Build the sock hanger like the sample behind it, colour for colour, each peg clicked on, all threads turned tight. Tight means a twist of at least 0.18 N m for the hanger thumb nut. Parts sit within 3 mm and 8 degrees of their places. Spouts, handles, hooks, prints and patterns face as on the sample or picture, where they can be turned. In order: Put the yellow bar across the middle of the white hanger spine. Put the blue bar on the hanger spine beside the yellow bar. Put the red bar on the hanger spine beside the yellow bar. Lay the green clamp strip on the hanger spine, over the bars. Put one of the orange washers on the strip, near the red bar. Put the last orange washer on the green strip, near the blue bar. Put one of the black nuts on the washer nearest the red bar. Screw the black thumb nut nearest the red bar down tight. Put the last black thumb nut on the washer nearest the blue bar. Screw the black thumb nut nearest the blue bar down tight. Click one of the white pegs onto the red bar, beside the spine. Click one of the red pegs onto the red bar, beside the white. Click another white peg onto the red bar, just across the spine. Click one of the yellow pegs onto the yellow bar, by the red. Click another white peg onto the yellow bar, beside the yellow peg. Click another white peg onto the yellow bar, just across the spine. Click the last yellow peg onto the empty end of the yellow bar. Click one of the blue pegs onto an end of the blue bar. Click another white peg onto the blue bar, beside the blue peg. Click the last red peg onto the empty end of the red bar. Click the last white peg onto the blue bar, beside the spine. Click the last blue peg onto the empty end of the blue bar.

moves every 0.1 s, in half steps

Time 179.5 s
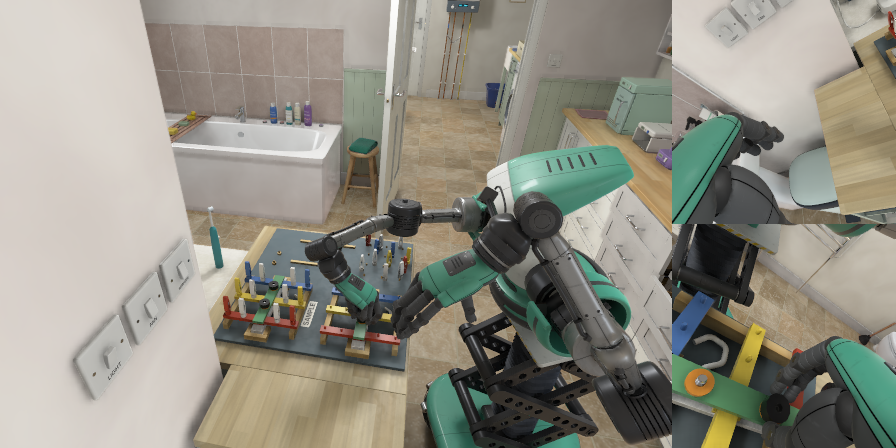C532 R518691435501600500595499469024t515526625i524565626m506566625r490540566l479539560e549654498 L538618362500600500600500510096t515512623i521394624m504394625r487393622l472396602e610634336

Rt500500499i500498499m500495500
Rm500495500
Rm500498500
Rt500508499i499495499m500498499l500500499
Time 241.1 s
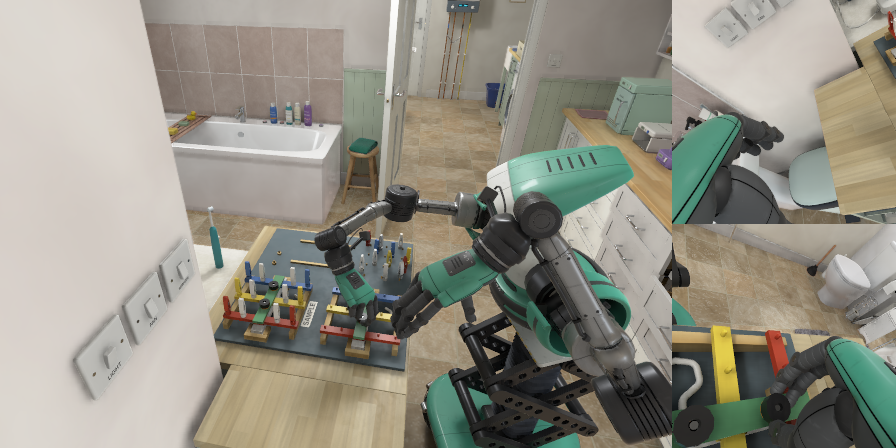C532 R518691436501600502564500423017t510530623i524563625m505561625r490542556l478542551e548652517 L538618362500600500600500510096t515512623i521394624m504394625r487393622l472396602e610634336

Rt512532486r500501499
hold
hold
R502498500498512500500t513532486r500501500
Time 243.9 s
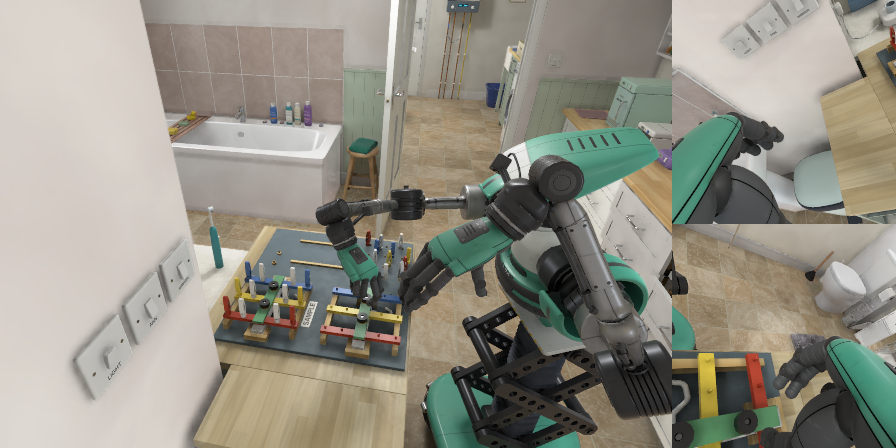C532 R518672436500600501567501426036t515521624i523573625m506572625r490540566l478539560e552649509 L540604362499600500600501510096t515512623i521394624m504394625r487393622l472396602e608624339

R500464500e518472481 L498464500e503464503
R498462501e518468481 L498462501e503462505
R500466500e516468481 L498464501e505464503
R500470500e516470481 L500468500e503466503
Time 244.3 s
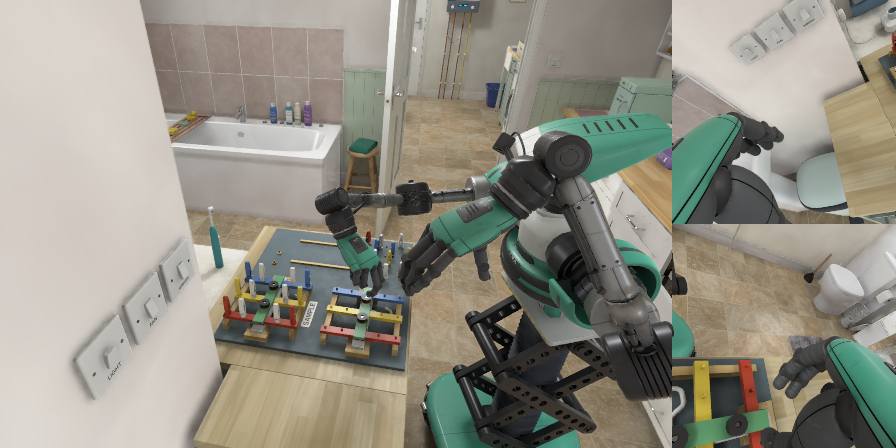C532 R518664436500600501567501426036t515521624i523573625m506572625r490540566l478539560e556643505 L539596362499600500600501510096t515512623i521394624m504394625r487393622l472396602e608616340

R500468500e516468481 L498470501e503468503
R500468500e517468479 L498468501e501466504
R500468500e519466477 L498468499e501464504
R500476500500500500500e519466477 L496474499e506468500
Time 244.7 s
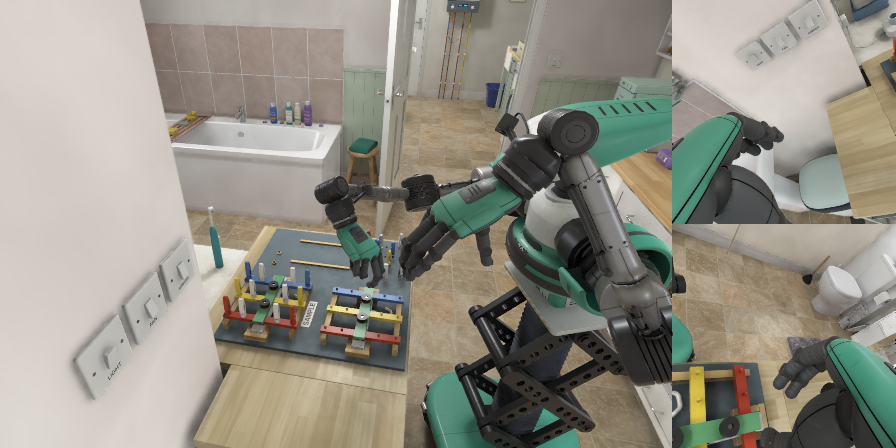C532 R518658436500600501567501426036t515521624i523573625m506572625r490540566l478539560e559636500 L539590362499600500600501510096t515512623i521394624m504394625r487393622l472396602e609609340

Re511486480 L496490499499500498500
R498502501499500498500
hold
hold
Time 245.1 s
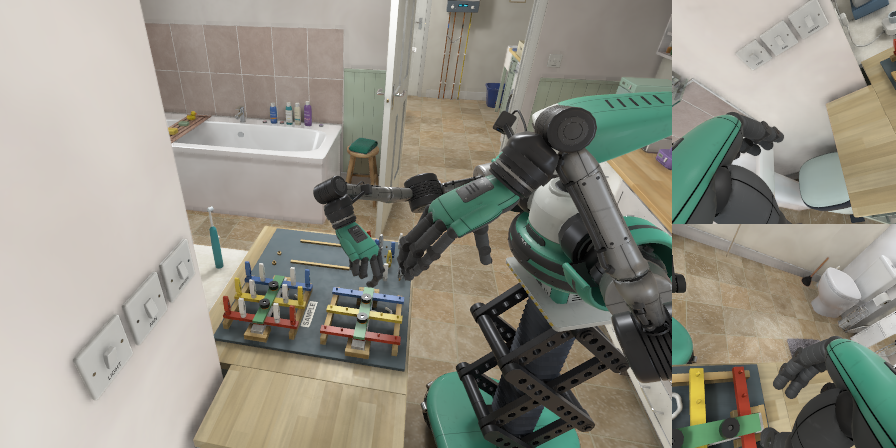C532 R518657436501600501567500426036t515521624i523573625m506572625r490540566l478539560e561634498 L538589362500600500600500510096t515512623i521394624m504394625r487393622l472396602e609606340

hold
hold
B499503500
B498511500
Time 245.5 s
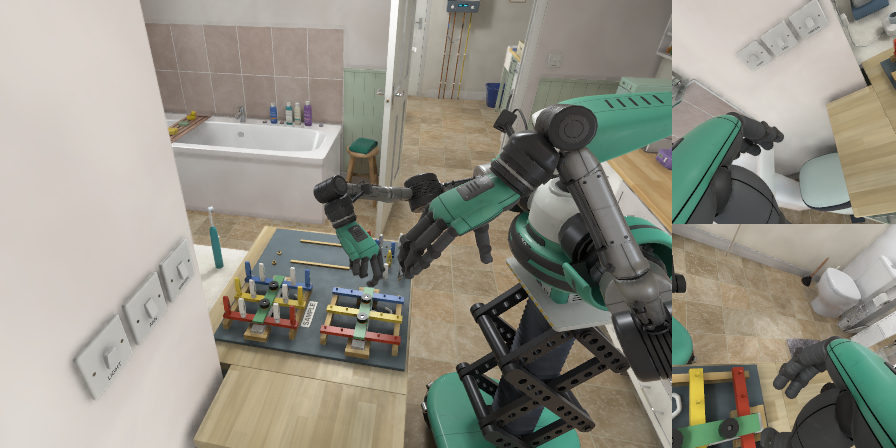C532 R518657435501600501567500426036t515521624i523573625m506572625r490540566l478539560e561634497 L538589362500600500600500510096t515512623i521394624m504394625r487393622l472396602e609606340

B496520500
B495529500
R504498491502500501500 B493537500
B492543500
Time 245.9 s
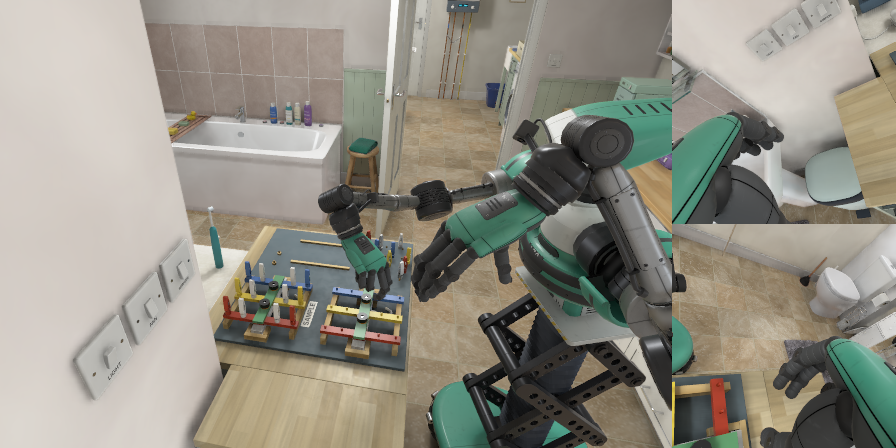C532 R521657425501600501567500426036t515521624i523573625m506572625r490540566l478539560e564634486 L541589351500600500600500510096t515512623i521394624m504394625r487393622l472396602e612606329

B491547500
B492548500
B492547500
B492543500
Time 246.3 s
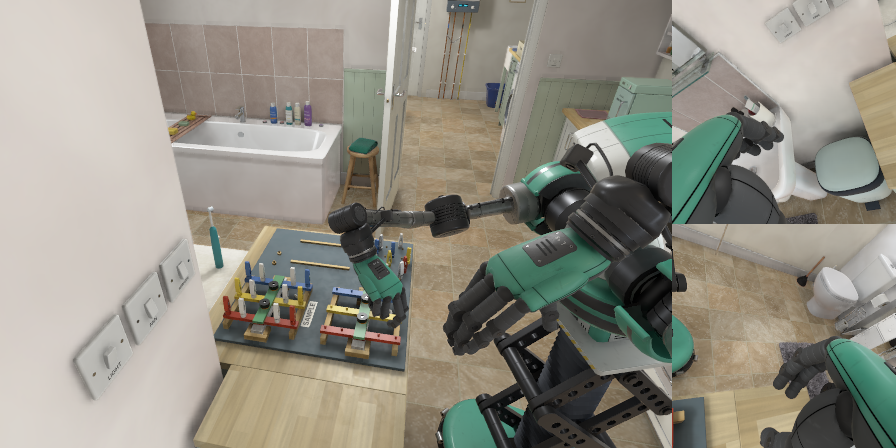C532 R527657402501600502567501426036t515521624i523573625m506572625r490540566l478539560e570634466 L548589327500600500600500510096t515512623i521394624m504394625r487393622l472396602e618606309

B492539500
B494533500
B496525500
L498498507 B497515500
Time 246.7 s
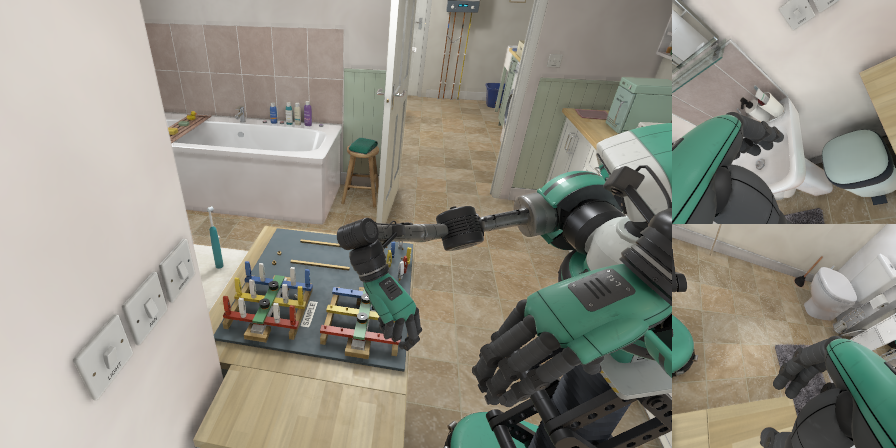C532 R531657389500600502567501426036t515521624i523573625m506572625r490540566l478539560e574634452 L552589314500600500600500510096t515512623i521394624m504394625r487393622l472396602e622606295

hold
hold
hold
hold
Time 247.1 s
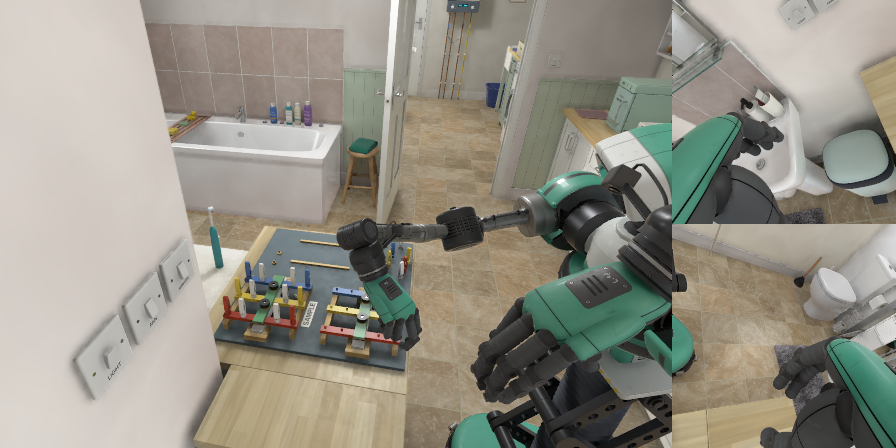C532 R531657389501600501567501426036t515521624i523573625m506572625r490540566l478539560e574634451 L551588316500600500600500510096t515512623i521394624m504394625r487393622l472396602e622606294

hold
hold
hold
hold
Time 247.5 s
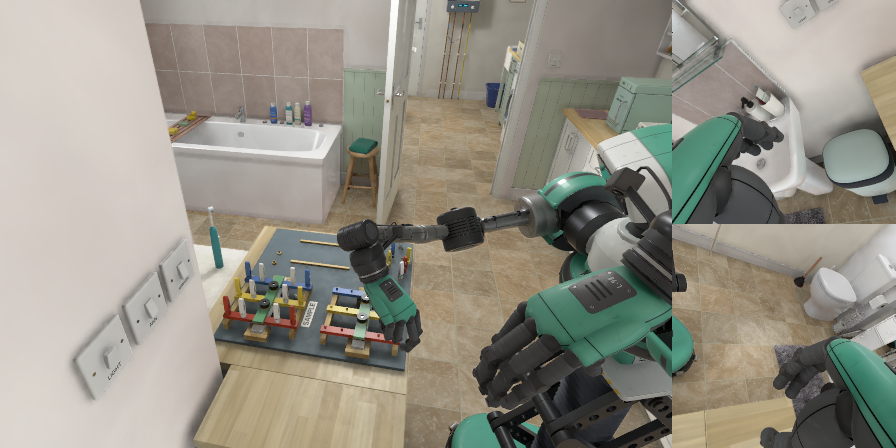C532 R531657389501600501567501426036t515521624i523573625m506572625r490540566l478539560e574634451 L551589315500600500600500510096t515512623i521394624m504394625r487393622l472396602e622606293

hold
Rt500499500i500502501m500499500
Rt500492501i498511502m500490494
Rt500480501i495522501m499478477
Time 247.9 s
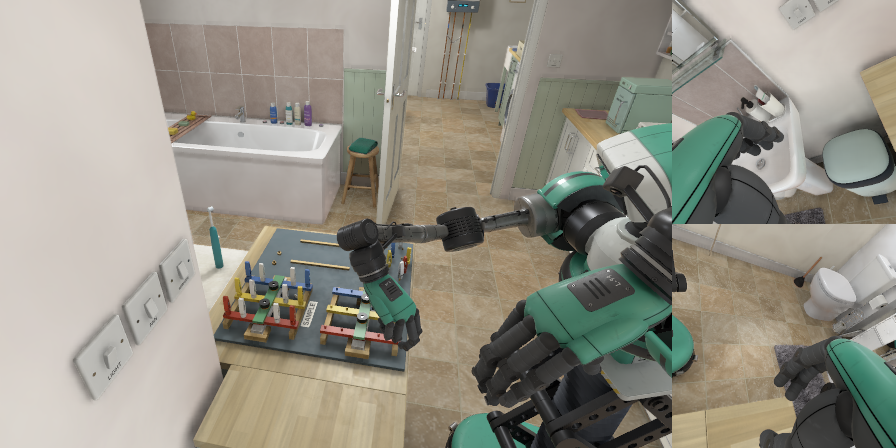C532 R531657389501600501567501426039t514519625i523576626m506569624r490540566l478539560e574634451 L551589315500600500600500510096t515512623i521394624m504394625r487393622l472396602e622606294

Rt501472499i495528498m500474459
Rt501475498i494522497m501484460
Rm501495475
Rm500499490
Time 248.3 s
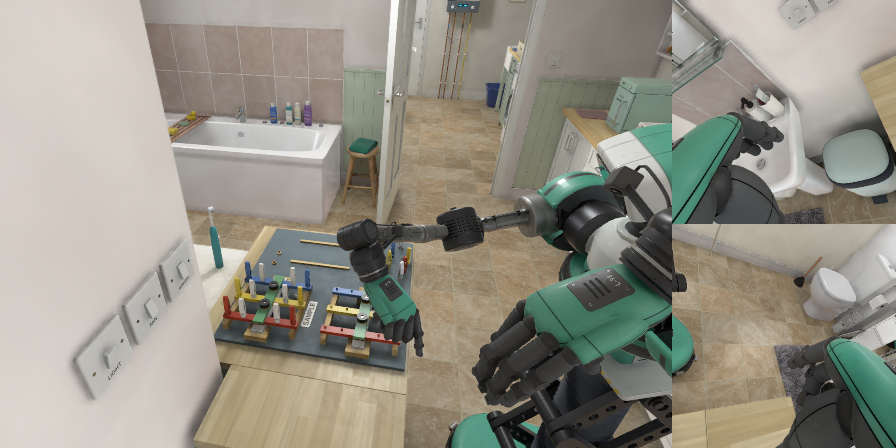C532 R531657389501600501567501426070t515489624i516605624m506544579r490540566l478539560e574634451 L551589315500600500600500510096t515512623i521394624m504394625r487393622l472396602e622606294

Rm500499496
hold
hold
hold
R501504520500506500500t500505501i500495501
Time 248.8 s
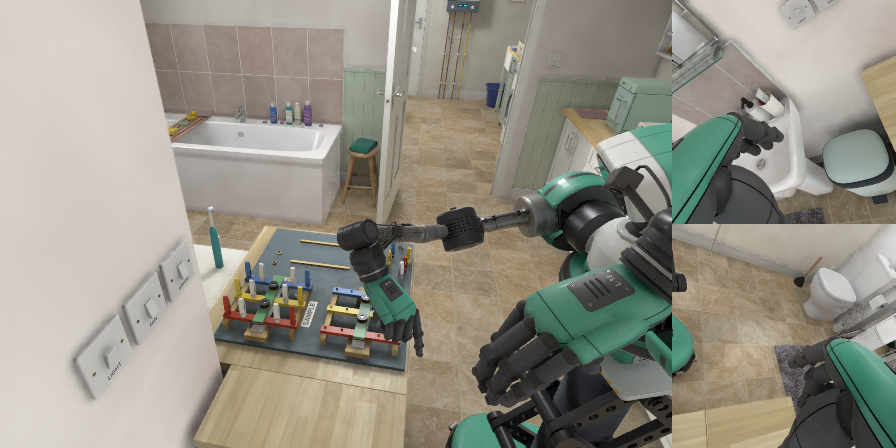C532 R531657389500600501567501425071t515488623i516606624m506543575r490540566l478539560e574634451 L551589315500600500600500510096t515512623i521394624m504394625r487393622l472396602e622606294

R501508543500512500500t500511502i500487502e494524562
R503514567500518500500t500515501i500483501e495526599
R505518583500522500500t499513500i499486500e502524617
R508522595498526501500t499510500i499488500e513532621
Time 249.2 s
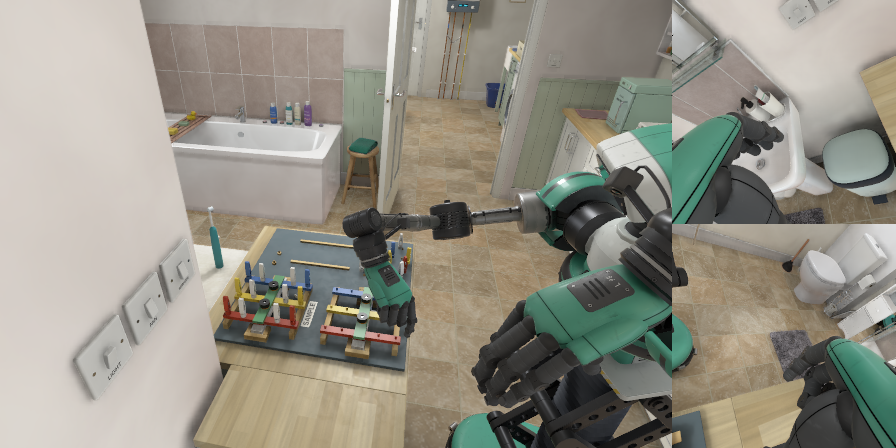C532 R532661404500600502555501417046t515504625i515587625m506543575r490540566l478539560e573639469 L551589315500600500600500510096t515512623i521394624m504394625r487393622l472396602e622606294

R510524599498528499500t500510499i500487500e526538613
R510524601499528498500t500513500i500487500
R508524601500528500500t500511500i500488500
R508522599500530500500t500510500i500489500
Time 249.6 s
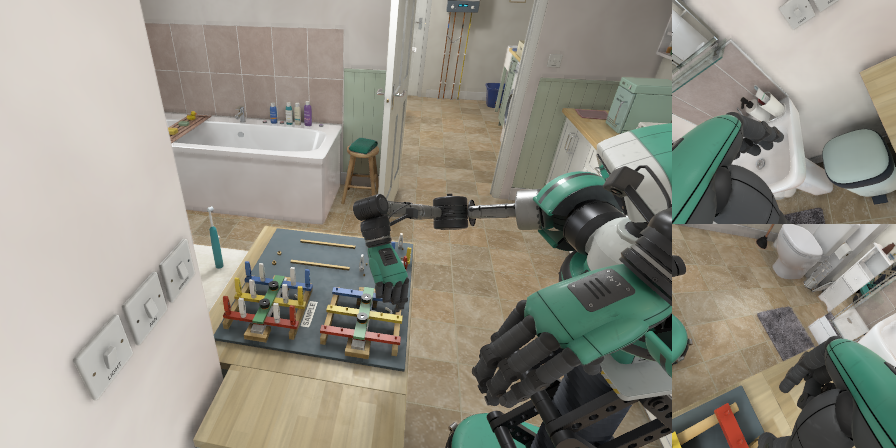C532 R534666426500600500536500407025t515517624i515572625m506543574r490540566l478539560e580647492 L551589315500600500600500510096t515512623i521394624m504394625r487393622l472396602e622606294

R508524599499528498500t500509500i500495500
R508524599499528498500t500509500i500495500
R508524599500528500500t500502499i500495499m500501499
R508522599502528499500t501513496i502482495m500500498r500500498l501500498e561496575
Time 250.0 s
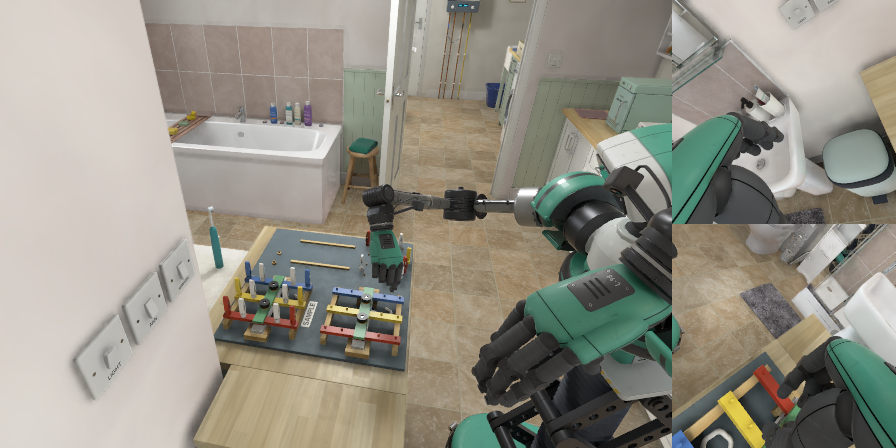C532 R535671447500600500515500401014t515526624i515565625m506543574r490540566l478539560e592650510 L551589315500600500600500510096t515512623i521394624m504394625r487393622l472396602e622606294

R508522599502528499500t500503500i500499500m500501500r500500501l501500500e563496566
R508524599500528500500t501511498i501492498m500500499r500500499l500500499
R508524599500528500500t500495502i499508503m500500501r500500501l500500501
R508524601500528500500t500497501
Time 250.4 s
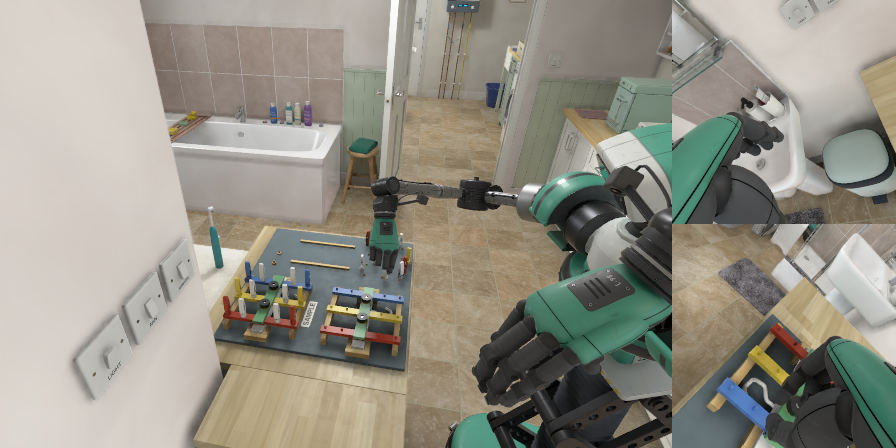C532 R537676468501600500494500400005t516532623i516560625m506543573r490540565l479539559e606649523 L551589315500600500600500510096t515512623i521394624m504394625r487393622l472396602e622606294

R508522599500528500500
R506524594500526500500
R505524581500524500500
R505526557500516500500t500499500
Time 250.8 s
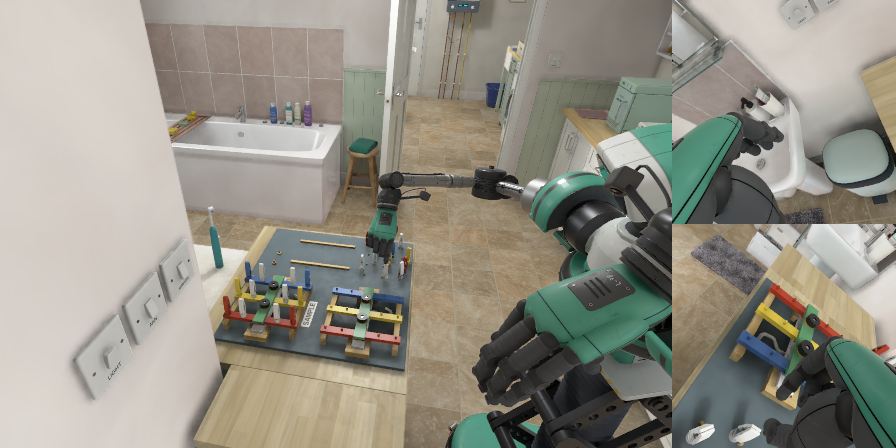C532 R538682487500600499475499403010t515529624i515564626m506543574r490540566l479539560e619643532 L551589315500600500600500510096t515512623i521394624m504394625r487393622l472396602e622606294

R502524531500510500500
R501516512
hold
hold
hold
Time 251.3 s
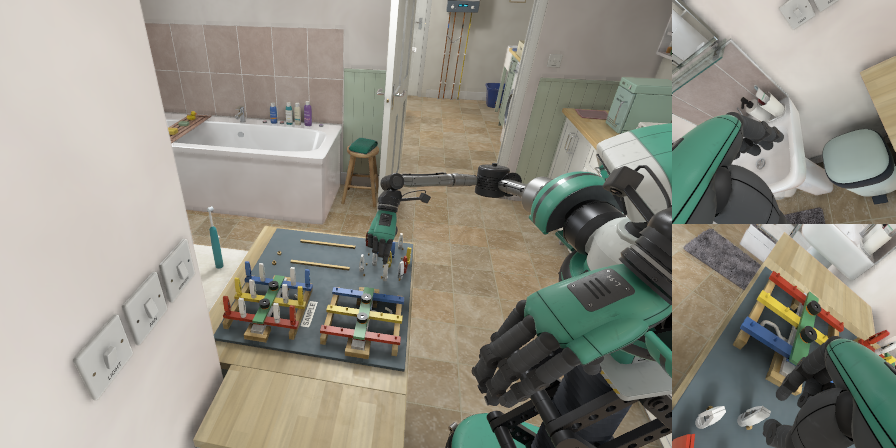C532 R538684490500600499473499404011t515528624i515564626m506543574r490540566l479539560e622642533 L551589315500600500600500510096t515512623i521394624m504394625r487393622l472396602e622606294

hold
hold
R499500498
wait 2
R502500499
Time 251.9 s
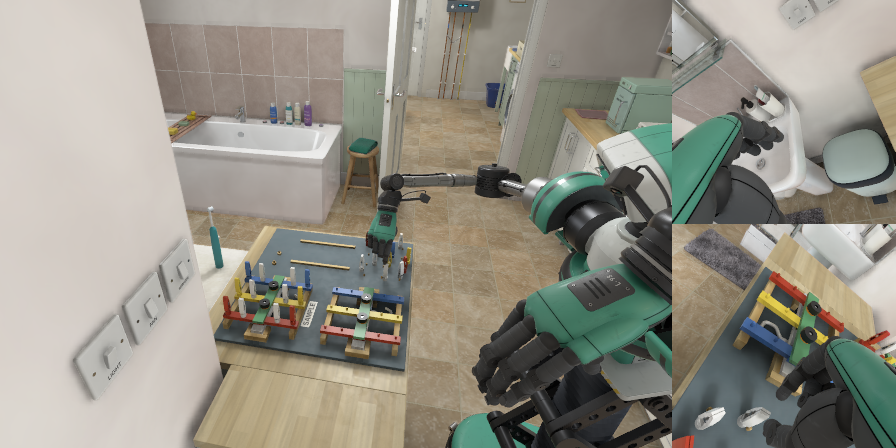C532 R538685489501600499473499404011t515528624i515564626m506543574r490540566l479539560e622642533 L551589315500600500600500510096t515512623i521394624m504394625r487393622l472396602e622606294

hold
R500502500
R500510500502500499500
R502520499
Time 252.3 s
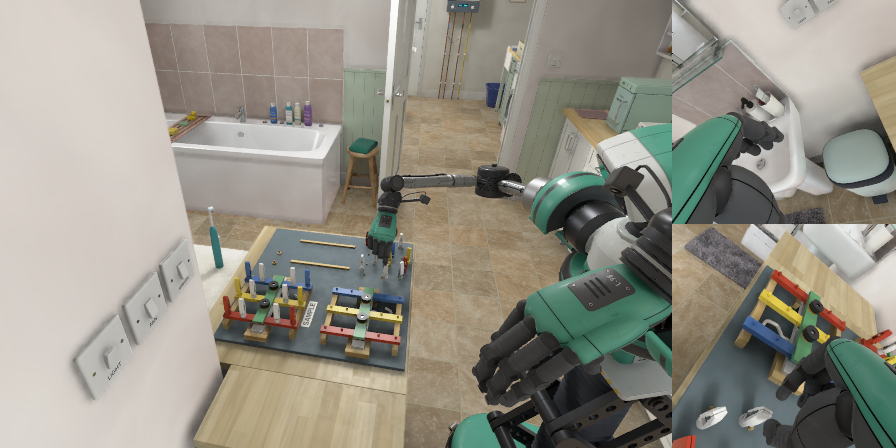C532 R538686489501600500473500404011t515528624i515564626m506543574r490540566l479539560e622642533 L551589315500600500600500510096t515512623i521394624m504394625r487393622l472396602e622606294

R504528499
R502530499t500502501i500496500
R500526500t500504501i501494500
R500518500t500505500i501493500
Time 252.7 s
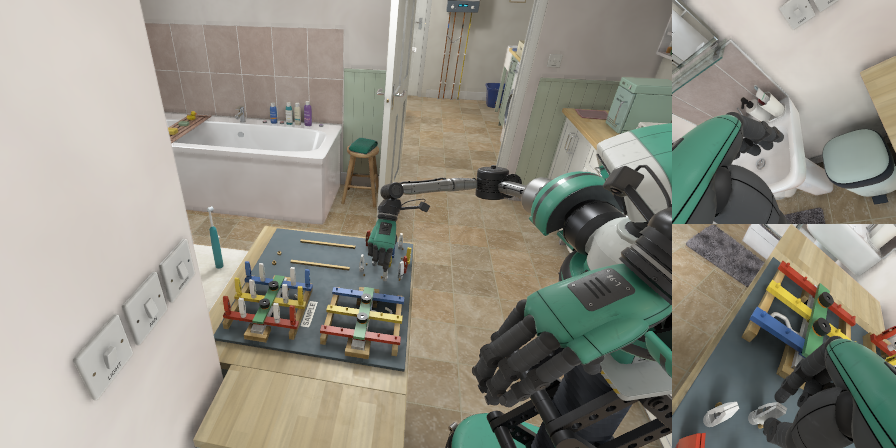C532 R539692489501600500473500404006t515531625i516560626m506543574r490540566l479539560e622643533 L551589315500600500600500510096t515512623i521394624m504394625r487393622l472396602e622606294

R500510500t500506500i501493500
Rt499506500i500494500
Rt500503500
Rt500504498i500494497
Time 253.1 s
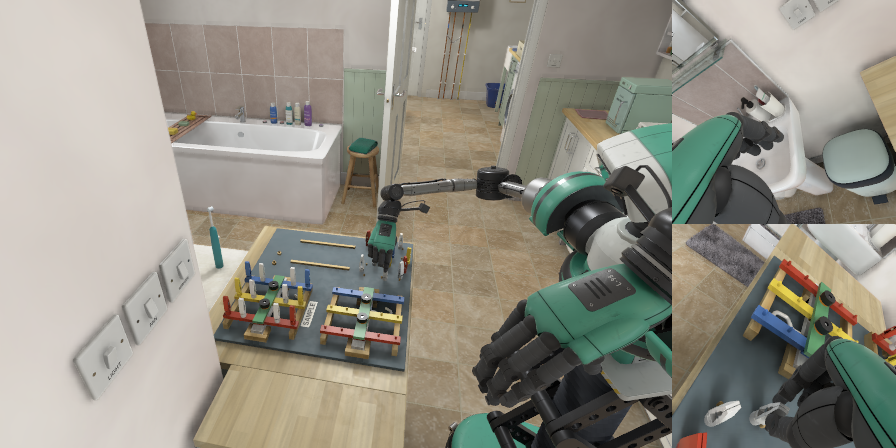C532 R539693489501600500473500404001t515534625i516557627m506543574r490540566l479539560e622644533 L551589315500600500600500510096t515512623i521394624m504394625r487393622l472396602e622606294

Rt501509496i502489495m500500497r500500497l500500498
Rt501513495i502487494
R500496500i502488496m500500497r500500497l501500497
R501480498t502513496m500500497r500500497
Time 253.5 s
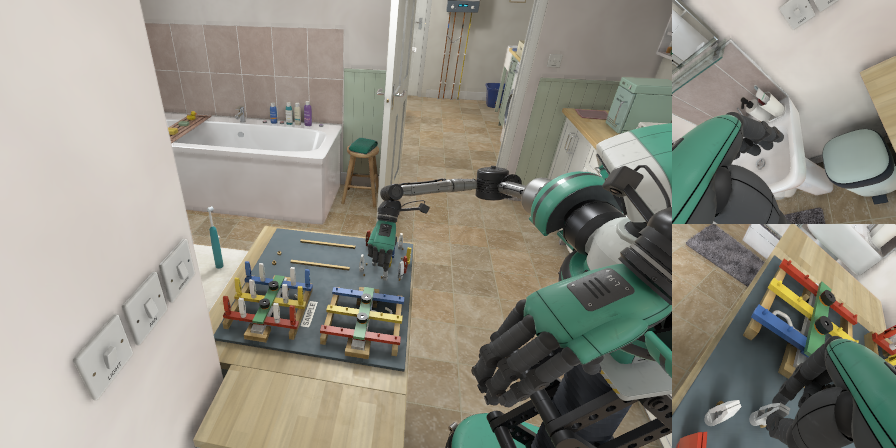C532 R539692489501600500473500404000t515534624i516555626m506543571r490540563l479539557e622644533 L551589315500600500600500510096t515512623i521394624m504394625r487393622l472396602e622606294

R499458496m500500497r500500497l501501498
R492436486i502488495m500500497r500500497l500500498
R482424470
R469432444m500500497r500501497l500500498
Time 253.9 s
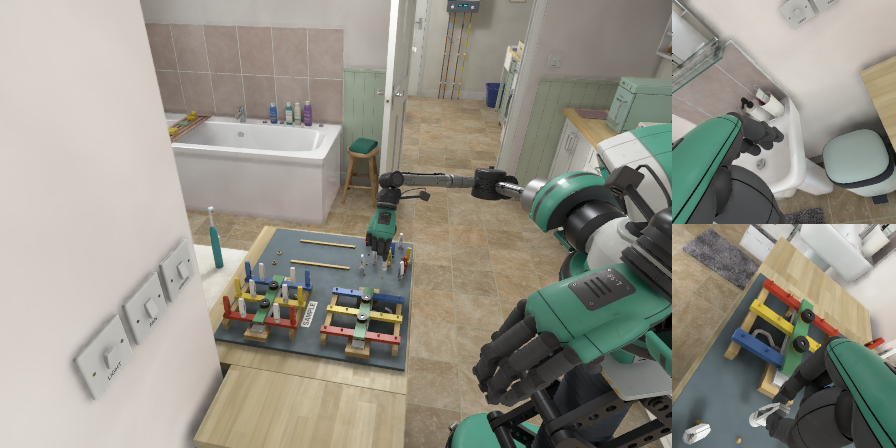C532 R536679485500600500473500404000t515534624i516555625m506544568r490540560l479539555e619643532 L551588315500600500600500510096t515512623i521394624m504394625r487393622l472396602e622606294

R458446426498498501500e434520462
R453464415m500500497l500501498
R449476410498498501500m500500497r499501498l500501498
R448490406
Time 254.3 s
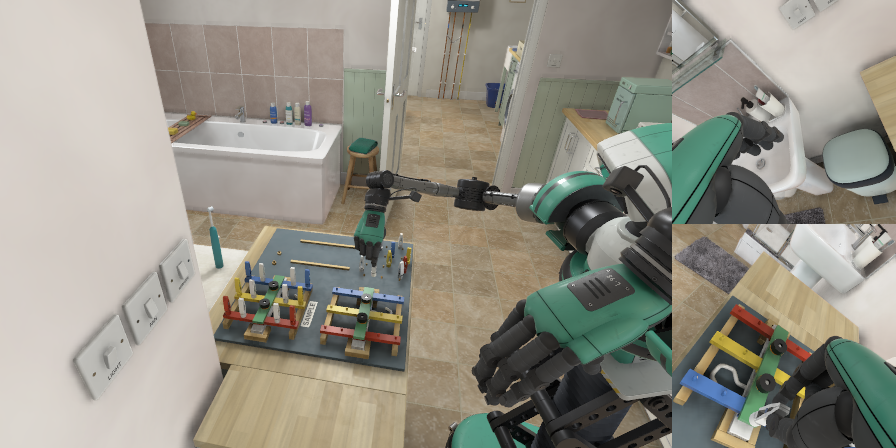C532 R525672466501600499474499403000t515534624i516555625m506544564r490541557l479541552e604648522 L551589315500600500600500510096t515512623i521394624m504394625r487393622l472396602e622606293

R449496408499498502500
R449498408m500501499r500502499l500501499
R449498408499498502500
R449502408
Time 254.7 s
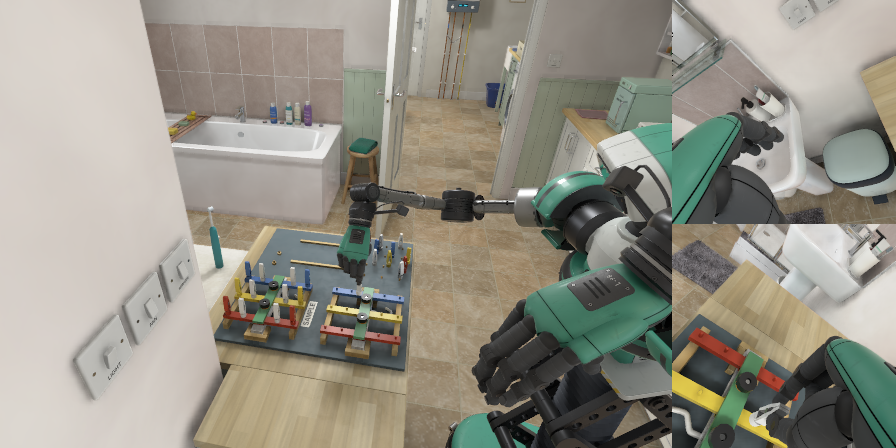C532 R514671446500600499476499403001t515534624i516555625m506545563r490543556l478542551e590650507 L551589315500600500600500510096t515512623i521394624m504394625r487393622l472396602e622606293

R449506410499498502500
R454518419
R462532434497500503500
R477538459
